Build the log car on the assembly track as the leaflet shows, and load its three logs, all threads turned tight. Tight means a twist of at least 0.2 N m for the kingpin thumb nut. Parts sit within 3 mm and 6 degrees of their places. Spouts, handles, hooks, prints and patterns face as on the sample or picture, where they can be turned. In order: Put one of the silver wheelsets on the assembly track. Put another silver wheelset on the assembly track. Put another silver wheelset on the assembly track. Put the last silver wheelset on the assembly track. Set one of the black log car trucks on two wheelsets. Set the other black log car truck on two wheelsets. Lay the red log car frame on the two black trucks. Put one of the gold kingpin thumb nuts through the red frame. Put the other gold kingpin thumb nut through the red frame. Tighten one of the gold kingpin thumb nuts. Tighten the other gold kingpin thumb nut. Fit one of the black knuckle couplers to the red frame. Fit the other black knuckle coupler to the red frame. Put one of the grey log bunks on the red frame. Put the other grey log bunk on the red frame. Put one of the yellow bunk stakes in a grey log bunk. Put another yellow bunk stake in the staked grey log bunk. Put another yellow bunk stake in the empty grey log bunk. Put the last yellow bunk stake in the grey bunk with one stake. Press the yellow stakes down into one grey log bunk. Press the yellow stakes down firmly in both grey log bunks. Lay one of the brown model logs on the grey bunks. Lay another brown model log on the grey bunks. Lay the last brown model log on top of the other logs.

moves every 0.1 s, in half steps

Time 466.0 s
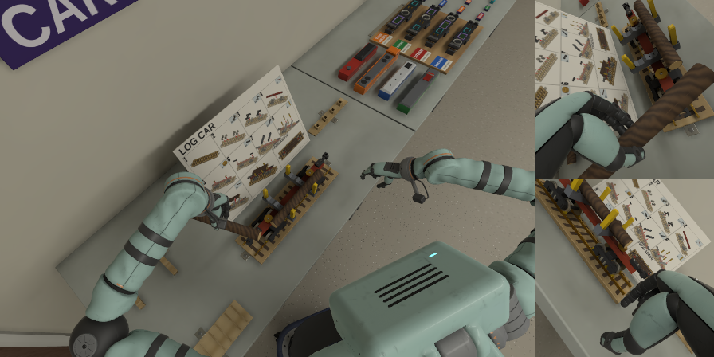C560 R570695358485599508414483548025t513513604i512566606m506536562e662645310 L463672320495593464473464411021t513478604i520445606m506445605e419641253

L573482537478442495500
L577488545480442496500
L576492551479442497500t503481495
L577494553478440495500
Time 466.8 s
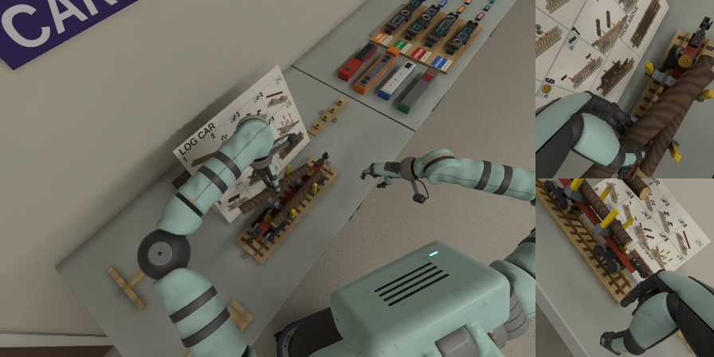C560 R571695358485599508414483548025t513513604i512566606m506536562e662645310 L499669343541576450544435438021t513478605i520445606m506445605e447626285

L559514539485452495500
L543530527490466498500
L520538513495482498500
L507538503
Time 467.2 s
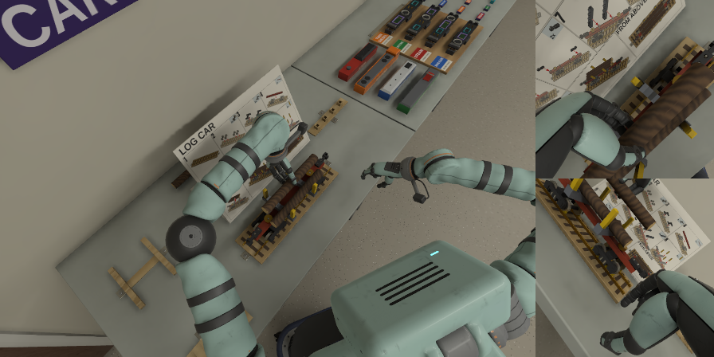C560 R571695358485599508414483548025t513513604i512566606m506536562e662645310 L507675349552572454555430454021t514478605i520445606m506445605e458628292

L500522500
L499504497
hold
hold
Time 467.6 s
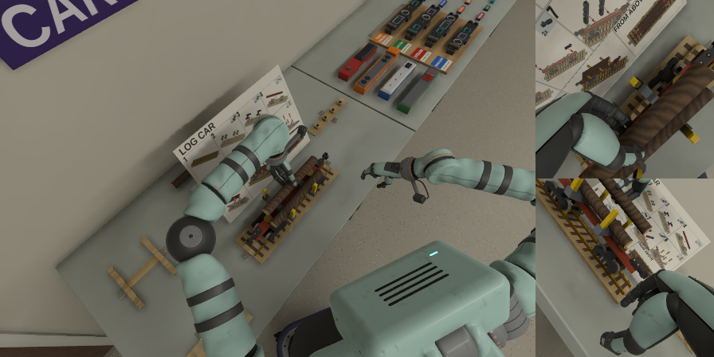C560 R571695358485599508414483548025t513513604i512566606m506536562e662645310 L507677349553572454555430453021t514478605i520445606m506445605e458630293

L497500497
L495504496500498500500
L495514496
L497524497
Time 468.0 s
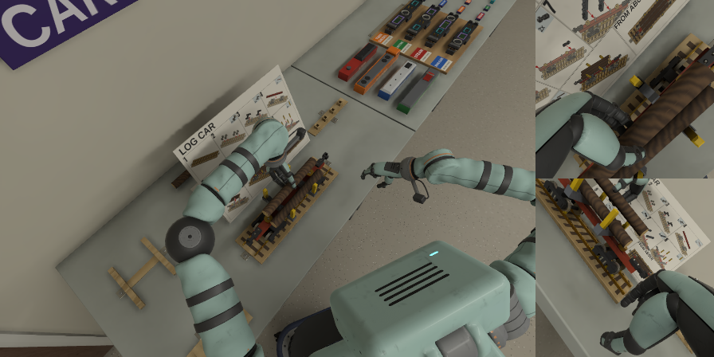C560 R571695358485599508414483548025t513513604i512566606m506536562e662645310 L507680349553572455555430454021t514478605i520445606m506445605e457631293

L500530496
L500534496
L499530497
L497520497
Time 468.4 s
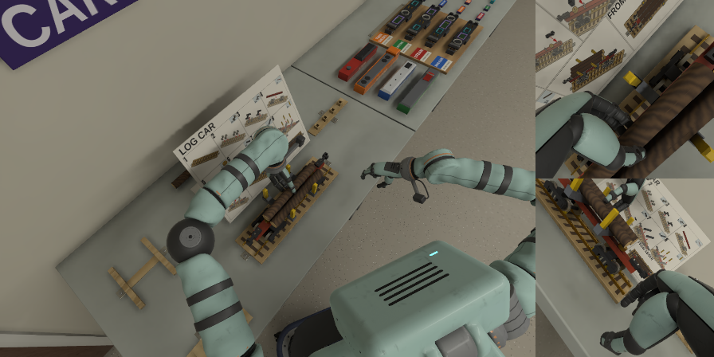C560 R571695358485599508414483548025t513513604i512566606m506536562e662645310 L507688349553572455555430454021t514478605i520445606m506445605e456635294

L499510497
L499500497
hold
hold
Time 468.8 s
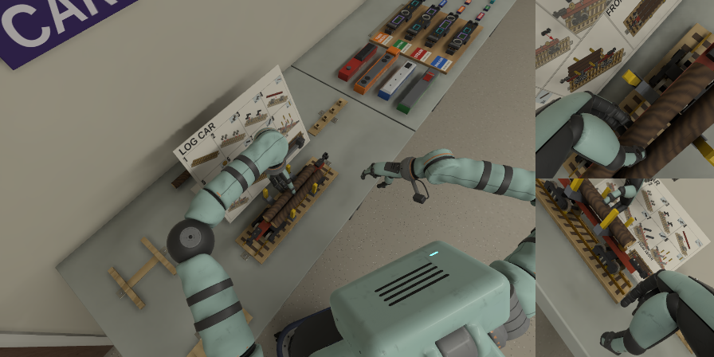C560 R571695358485599508414483548025t513513604i512566606m506536562e662645310 L507689349553572455555430454021t514478605i520445606m506445605e456636294

hold
hold
hold
Lt502484495i499508497m499507497
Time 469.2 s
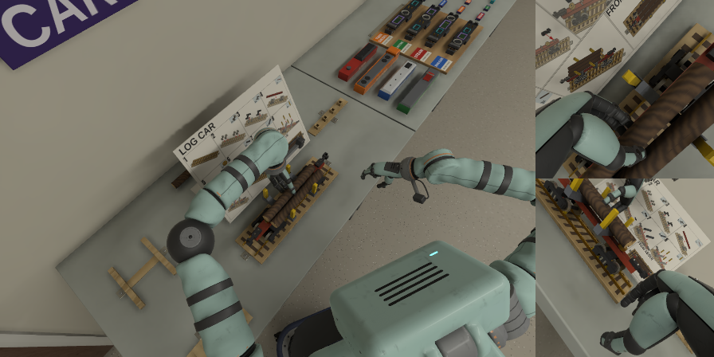C560 R571695358485599508414483548025t513513604i512566606m506536562e662645310 L507689349553572455555430454021t514478605i520445606m506445605e456636294

Lt501493498i499504499m499503499
Lt500501500i500499500m500499500
Lt500501500i500499500
Lt500501500i500498500m501498500
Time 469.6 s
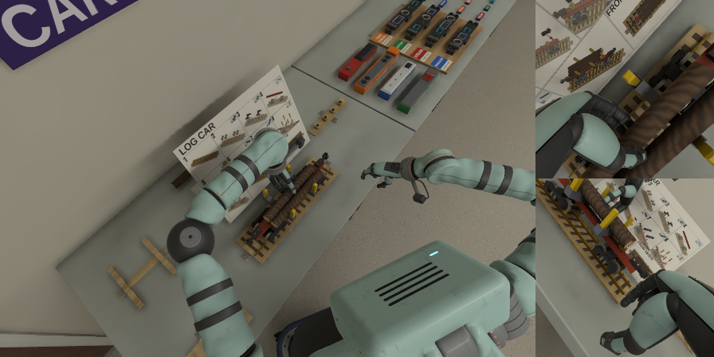C560 R571695358485599508414483548025t513513604i512566606m506536562e662645310 L507689349553572455555430454024t514480605i520444606m506443605e456636294

Lt500502500i500498500m500498500
Lt500504500i500495500m500496500
Li500495500m500496500
Lt499502500m500497500
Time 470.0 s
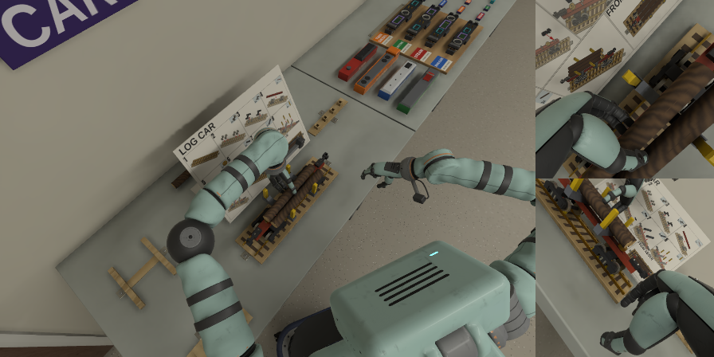C560 R571695358485599508414483548025t513513604i512566606m506536562e662645310 L507689349553572455555430454032t513484605i520438606m506439605e456636294

Li500499500
L499496497t499499500
L492486503
L482472512
L480456511m499500500
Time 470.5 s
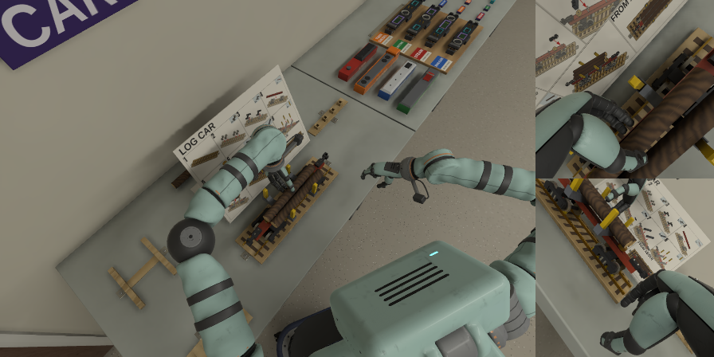C560 R571695358485599508414483548025t513513604i512566606m506536562e662645310 L505686350553572455555430454032t513483605i520438606m506438605e456635294

L486442507t500501500m499499500
L486434498i500499500m500498500
L481436487
L465452469504500502500t500501500m500499500
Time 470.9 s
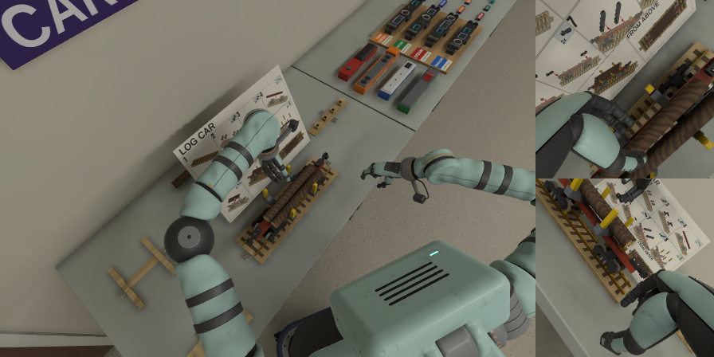C560 R571695358485599508414483548025t513513604i512566606m506536562e662645310 L502675351553572455555430454033t512484605i520438606m505437605e457628292

L444474454505498502500
L427490442506496501500
L417496435508496501500e418502433
L414496432508496501500e421506426
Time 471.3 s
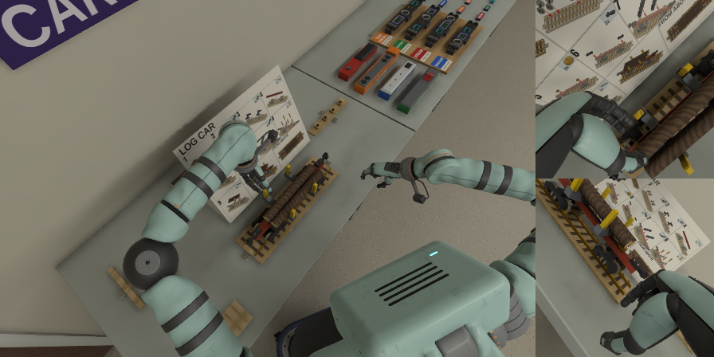C560 R570695358485599508414483547025t513513604i512566606m506536562e662645310 L487670339553575461557434451035t512484605i521437606m505437605e440625279

L414496432508496501500e428508420
L413500435507498503500
L410502441507498503500
L405506454508496501500
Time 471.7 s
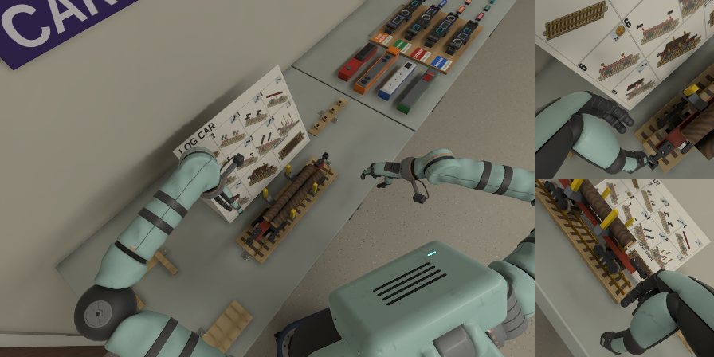C560 R570695358485599508414483547025t513513604i512566606m506536562e662645310 L468670326553578467560439448035t512484605i521437606m505437605e426627260

L400512465508496501500
L399518482514494502500
L400522500521492503500
L404526515525490502500
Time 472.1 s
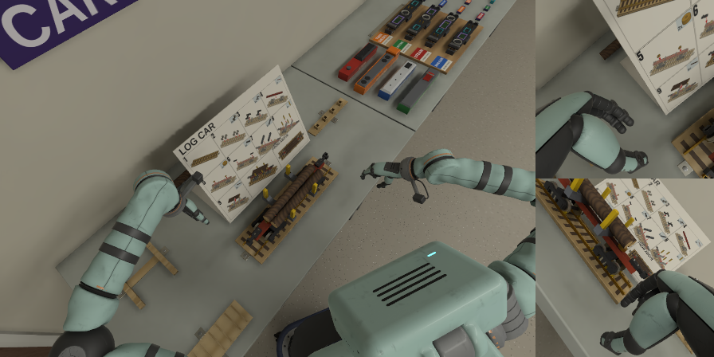C560 R570695358485599508414483548025t513513604i512566606m506536562e662645310 L446674323554582479562445445035t512484605i521437606m505437605e419632246

L409530528525490502500
L414530541525492502500
L419532550523492503500
L423536556523490503500
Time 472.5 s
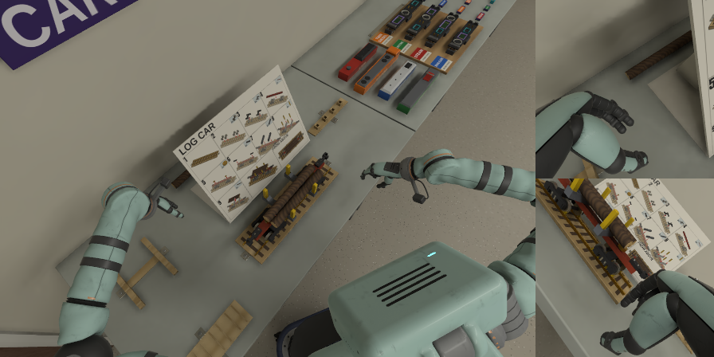C560 R570695358485599508414483548025t513513604i512566606m506536562e662645310 L426682332553585497567456440035t512484605i521437606m505437605e417638243

L429538563525490502500
L442538568525490502500
L457538573525490502500
L475534576526492500500
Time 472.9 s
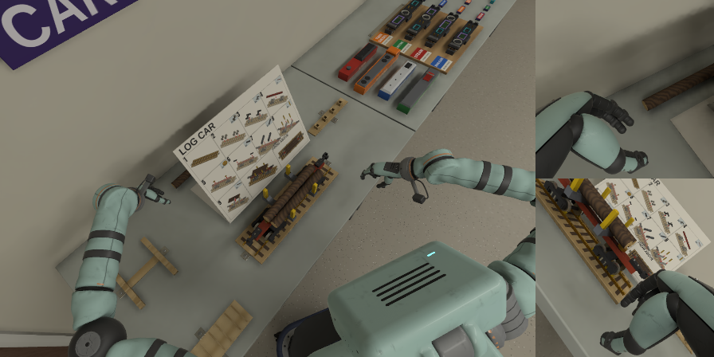C560 R570694358485599508414483548025t513513604i512566606m506536562e662645310 L412690347552584516571467438035t512484605i521437606m505437605e418646251

L490532578524492500500
L504530576522492499500
L515528574521494498500
L518522563516496498500
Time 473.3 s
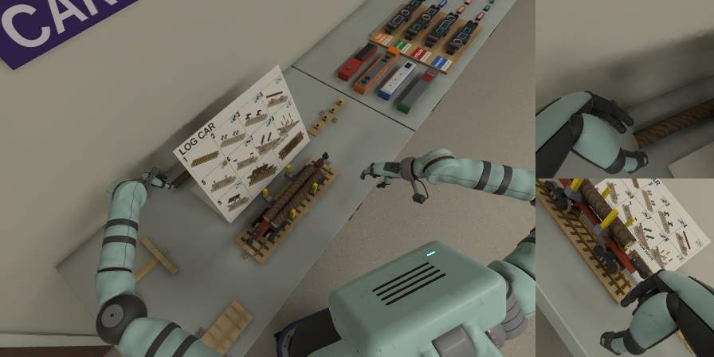C560 R570695358485599508414483548025t513513604i512566606m506536562e662645310 L411698364552579531574476437035t512484605i521437606m505437605e422655263

L517514545512496499500
L514506523
hold
L504496500502500501500
